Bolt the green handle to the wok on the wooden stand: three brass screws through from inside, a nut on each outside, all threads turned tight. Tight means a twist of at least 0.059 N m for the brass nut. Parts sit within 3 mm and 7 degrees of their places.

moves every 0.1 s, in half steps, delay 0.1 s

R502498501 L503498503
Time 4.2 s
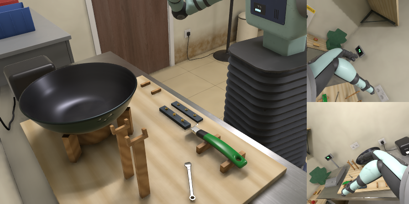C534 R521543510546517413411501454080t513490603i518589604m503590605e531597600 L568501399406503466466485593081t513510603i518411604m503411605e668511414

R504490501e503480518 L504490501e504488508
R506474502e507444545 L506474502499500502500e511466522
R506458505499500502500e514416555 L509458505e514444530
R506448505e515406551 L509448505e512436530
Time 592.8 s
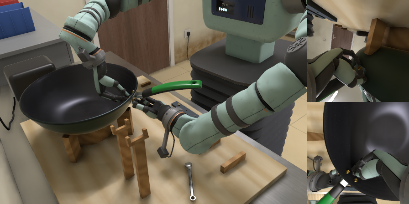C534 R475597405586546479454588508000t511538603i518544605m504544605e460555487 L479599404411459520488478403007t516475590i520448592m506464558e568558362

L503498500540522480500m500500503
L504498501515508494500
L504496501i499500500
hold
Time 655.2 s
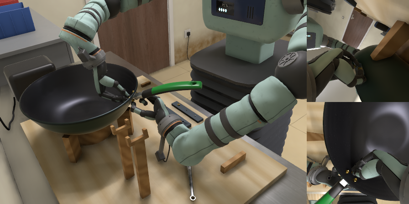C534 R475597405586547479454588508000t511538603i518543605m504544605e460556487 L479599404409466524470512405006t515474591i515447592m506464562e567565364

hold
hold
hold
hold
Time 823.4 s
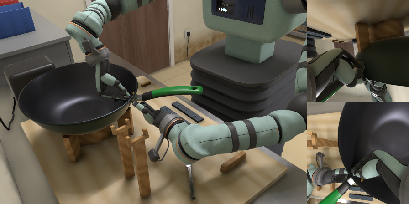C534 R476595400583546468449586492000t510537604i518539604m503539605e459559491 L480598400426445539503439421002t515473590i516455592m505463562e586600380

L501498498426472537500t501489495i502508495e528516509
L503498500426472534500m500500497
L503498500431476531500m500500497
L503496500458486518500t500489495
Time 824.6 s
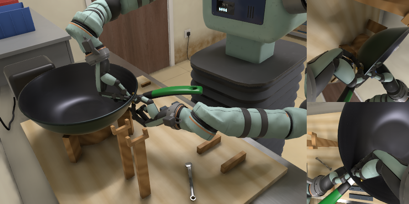C534 R476595400583546468449586492000t510537604i518538604m503540605e459559491 L480598400431454556542412480000t515472591i517455591m505463556e594604382

L503496502533512487500t500503500i499496500
L504496501561522473500i499494500m500500502
L503496500571526466500t499500500m500499503
L503496500572526465500m500499503
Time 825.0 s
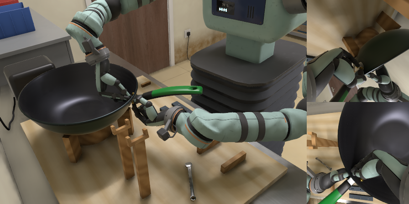C534 R476595400583546468449586492000t510537604i518538604m503540605e459559491 L480598400429447547522421443006t515474591i515449591m505463558e590602380

L504496501571528463500m500499503
L504494501567528465500i500499500
L503494500541518479500
Lm500500501
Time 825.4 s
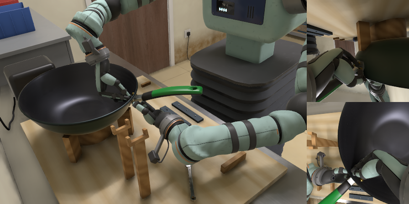C534 R476595400583546468449586492000t510537604i518538604m503540605e459559491 L480598399424446535493453412007t515474591i515447591m505462561e584599380

hold
Lm500501501
Lt500498500i500503500m500501501
Lt500495500i500505500
L503498502
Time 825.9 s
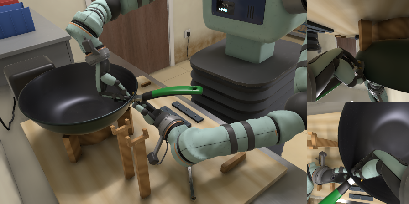C534 R476595400583546468449586492000t510537604i518538604m503540605e459559491 L480598399424446536492453412004t515472591i515449592m506463562e584599380

Li501505500
Lt501502500i501505500
Li501506500
L502496501495498504500t500501499i500502499
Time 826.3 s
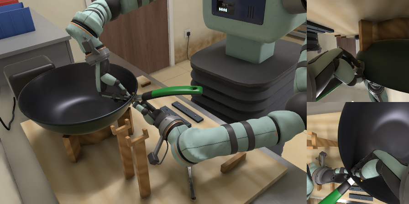C534 R476595400583546468449586492000t510537604i518538604m503540605e459559491 L480598400424446535492453412001t515471591i516453592m506463562e584599380

L502498501469486517500t500496499i500503498
L503498500443476532500t500494498i500504497m500500498
L503498500432472536500i501503498m500500497e528514506
L502498501428472535500t500494498i501504498
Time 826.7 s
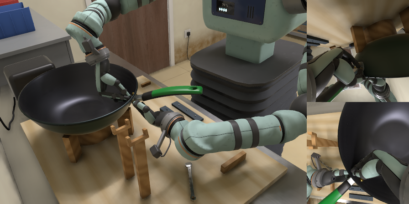C534 R476595400583546468449586492000t510537604i518538604m503540605e459559491 L480598400428445542512430430000t515472591i516455591m506463561e587600380

L502498501425472536500t500493497m500500497
L500498500430476532500i501505497
L502496501457486520500t501492496m500500497
L502496501485494506500t501491496i501506497
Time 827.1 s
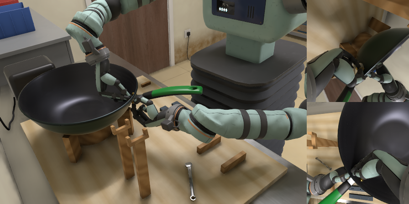C534 R476595400583546468449586492000t510537604i518538604m503540605e459559491 L480598400431454556541412477000t515471591i516456591m506463558e594603381

Li501507497m500500497
Lt501490495i501507496
Lt501492496i500506497
L502494501t500497499i499502499m500500501
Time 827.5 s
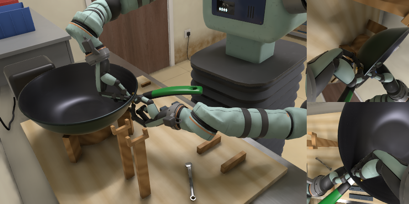C534 R476595400583546468449586492000t510537604i518538604m503540605e459559491 L480598400431455556542411481000t514471591i519456591m506463555e595603381

Lt500501500i498499500
Lt501502500i500498500
L503496502506502499500t501503500i500498500
L503496502533512487500t500504500i500497500
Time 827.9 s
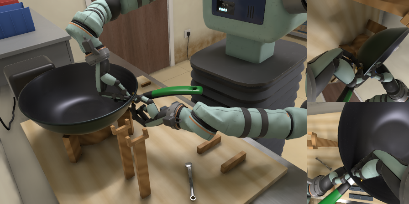C534 R476595400583546468449586492000t510537604i518538604m503540605e459559491 L480598400431454556542412479002t515473591i517454591m506463556e594603381

L503496502561522473500t500504500i500496500
L503496500571526466500t500501500i499495500m500500503
L503496500572528465500t500499500m500500505
L503496500572528462500i498497501
